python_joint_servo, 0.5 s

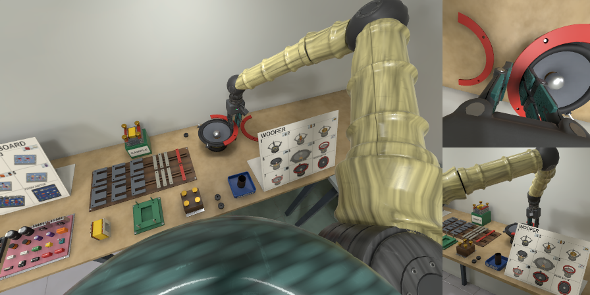R joints 110 39 35 93 -72 -50 38, 783 -328 133, 0 -1 -100, -2 100 -1, 26. Torso joints 786. Base. Head -19 52. Camera 122 -25 847, 58 -20 -79, -33 -94 0
arm.servo_j([1.922, 0.682, 0.617, 1.616, -1.258, -0.865, 0.663])
arm.gripper.move(0.026)
torso.move(0.786)
base.move(0.000, 0.000, 0.000)
head.move(-0.334, 0.908)

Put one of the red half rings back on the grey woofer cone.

arm.servo_j([1.914, 0.679, 0.615, 1.612, -1.259, -0.856, 0.663])
arm.gripper.move(0.017)
